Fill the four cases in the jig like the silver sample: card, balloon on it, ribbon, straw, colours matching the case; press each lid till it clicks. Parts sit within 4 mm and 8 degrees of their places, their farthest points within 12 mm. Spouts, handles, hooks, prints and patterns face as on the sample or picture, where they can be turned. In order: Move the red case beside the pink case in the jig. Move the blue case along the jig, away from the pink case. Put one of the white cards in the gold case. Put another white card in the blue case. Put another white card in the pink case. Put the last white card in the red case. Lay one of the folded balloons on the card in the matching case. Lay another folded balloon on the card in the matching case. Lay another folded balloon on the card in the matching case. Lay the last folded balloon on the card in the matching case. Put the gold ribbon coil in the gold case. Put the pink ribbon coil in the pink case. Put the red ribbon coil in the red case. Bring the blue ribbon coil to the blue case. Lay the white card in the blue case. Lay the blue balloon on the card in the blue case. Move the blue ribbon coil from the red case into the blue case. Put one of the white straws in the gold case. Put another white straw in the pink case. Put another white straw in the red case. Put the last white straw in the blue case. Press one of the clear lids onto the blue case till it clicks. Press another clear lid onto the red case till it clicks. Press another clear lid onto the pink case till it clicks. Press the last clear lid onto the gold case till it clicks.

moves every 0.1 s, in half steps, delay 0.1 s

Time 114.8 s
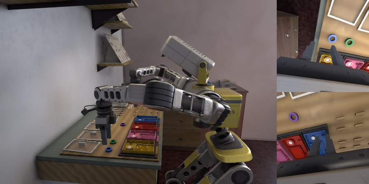C514 R499594542500600499515500599017e550545593 L468604438501600500515500599046e517538387

R496482608 L496536537
R497482605 L498530514
R498484598 L499518503
R497486588e534508515
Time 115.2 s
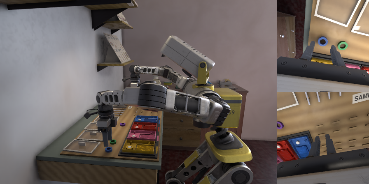C514 R498591564500600500515500599017e560549599 L467610443501600500515500599046e515540391

R497490568e524500509 L500500500
R499494545
R500498522
hold
